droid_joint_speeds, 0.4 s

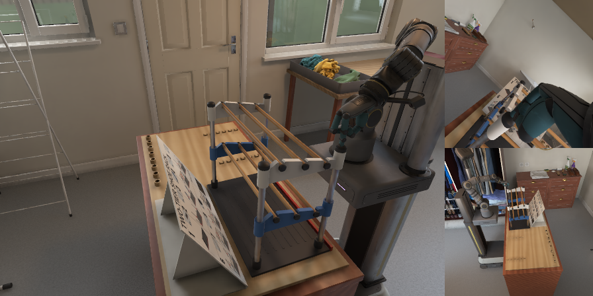R joints -6 -34 38 128 -17 40 55, 328 230 372, 25 8 -96, 97 2 25, 0, tips 18 37 67, 15 39 104, 5 36 63. Torso joints 588. Base. Camera 759 690 704, -25 -82 -51, -95 31 -2

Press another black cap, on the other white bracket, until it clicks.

[0.05, 0.34, -0.41, -0.35, -0.03, -0.04, -0.45, 1.00, 0.000, 0.000, 0.000, 0.001, -0.002, 0.001, 0.000, 0.000, 0.000, 0.001, 0.000, 0.000, 0.000]
